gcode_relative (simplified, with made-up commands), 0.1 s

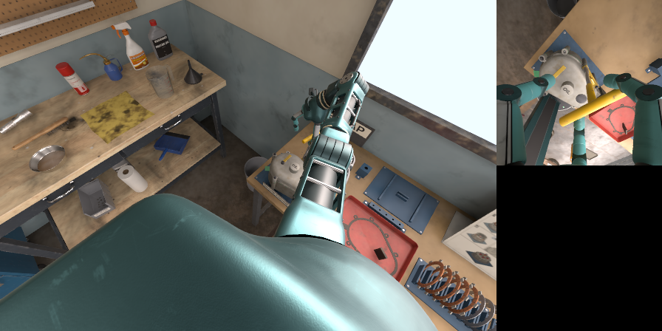R 604 258 282, 0 -1 -100, 31 -95 1, 78, tips 0 -47 153, 41 24 152, -41 24 152. Base. Camera 77 49 889, 36 37 -86, 72 -69 0

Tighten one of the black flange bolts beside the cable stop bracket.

G91 G1 X2.6 Y0.4 Z-0.3 A-0.1 B0.1 C-6.1 S77.7
